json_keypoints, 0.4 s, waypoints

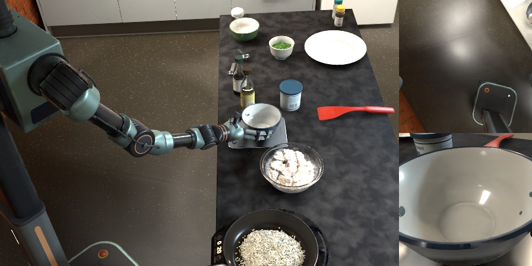R 717 -317 62, 95 -18 -27, -18 -98 1, 122, tips 0 -72 146, 12 71 146, -12 64 147. L 335 334 563, 40 14 -91, 19 -98 -7, 126, tips 0 75 145, 12 -74 147, -12 -74 147. Camera -357 -1308 1396, 46 57 -68, 73 -68 -8
{"right": {"points": [603.2, -296.0, 94.4, 729.7, -247.6, 61.3, 703.6, -387.3, 62.2], "thumb": [0.0, -71.9, 146.1], "index": [11.5, 70.6, 145.8], "middle": [-11.5, 63.9, 146.7]}, "left": {"points": [287.7, 316.3, 671.9, 349.3, 262.2, 557.8, 321.4, 405.2, 568.5], "thumb": [0.0, 75.1, 145.4], "index": [11.5, -74.1, 146.5], "middle": [-11.5, -74.1, 146.5]}}

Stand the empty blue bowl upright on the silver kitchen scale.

{"right": {"points": [602.0, -295.8, 95.5, 727.0, -254.4, 62.2, 703.9, -379.5, 62.9], "thumb": [0.0, -43.1, 151.9], "index": [11.5, 41.8, 150.1], "middle": [-11.5, 39.4, 148.9]}, "left": {"points": [286.6, 316.8, 671.9, 348.4, 262.7, 557.9, 320.5, 405.7, 568.6]}}
